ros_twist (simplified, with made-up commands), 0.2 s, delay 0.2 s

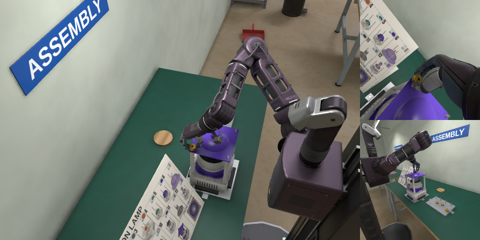R 411 -65 257, -1 0 -100, 98 19 -1, 17, tips 13 23 105, 21 51 106, 5 54 105, -8 34 49, -18 33 44. Base. Camera 220 554 1124, 24 -63 -74, -95 -31 -3

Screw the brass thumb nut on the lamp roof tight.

twist: {linear: {x: 0.001, y: -0.007, z: -0.001}, angular: {x: -0.03, y: -0.02, z: -2.09}}
gripper: {position: 0.003}
thumb: {thumb_x: 0.000, thumb_y: 0.000, thumb_z: 0.000}
index: {index_x: 0.000, index_y: 0.000, index_z: 0.000}
middle: {middle_x: 0.000, middle_y: 0.000, middle_z: 0.000}
ring: {ring_x: 0.000, ring_y: 0.004, ring_z: -0.005}
little: {little_x: -0.001, little_y: 0.004, little_z: -0.005}
cmd_vel: {linear: {x: 0.000, y: 0.000}, angular: {z: 0.00}}
